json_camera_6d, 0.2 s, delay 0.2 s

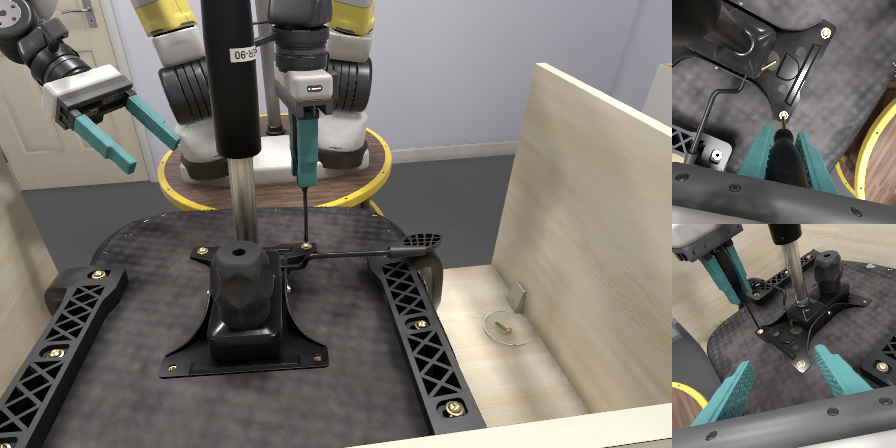R -269 -106 660, 74 67 0, -46 51 -73, 74. L -45 -73 642, -1 86 51, -33 -48 81, 27. Camera 645, -2 -83 -56
{"right": {"position": [-0.269, -0.106, 0.660], "rotation": [0.489, -0.543, -0.683, -0.459, 0.506, -0.730], "gripper": 0.074}, "left": {"position": [-0.045, -0.073, 0.642], "rotation": [-0.944, 0.157, -0.291, -0.330, -0.483, 0.811], "gripper": 0.027}}

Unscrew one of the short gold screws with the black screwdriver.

{"right": {"position": [-0.269, -0.106, 0.660], "rotation": [0.489, -0.543, -0.683, -0.459, 0.506, -0.730], "gripper": 0.074}, "left": {"position": [-0.045, -0.069, 0.645], "rotation": [-0.953, 0.139, -0.269, -0.302, -0.488, 0.819], "gripper": 0.000}}
